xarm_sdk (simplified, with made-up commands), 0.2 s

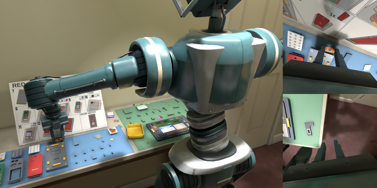R 270 -307 81, 0 0 -100, 40 -92 0, 27. L 396 519 27, 0 0 -100, 16 -99 0, 31. Base. Camera -518 461 656, 84 -34 -44, -37 -93 0
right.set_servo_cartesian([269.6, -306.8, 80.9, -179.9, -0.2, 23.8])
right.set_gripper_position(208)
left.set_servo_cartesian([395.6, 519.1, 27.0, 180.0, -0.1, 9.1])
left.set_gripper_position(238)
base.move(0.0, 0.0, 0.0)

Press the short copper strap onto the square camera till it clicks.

right.set_servo_cartesian([269.7, -306.9, 80.9, -179.9, -0.2, 23.8])
left.set_servo_cartesian([391.3, 470.7, 32.3, 180.0, -0.1, 2.1])
left.set_gripper_position(6)
base.move(0.0, -0.2, 0.0)
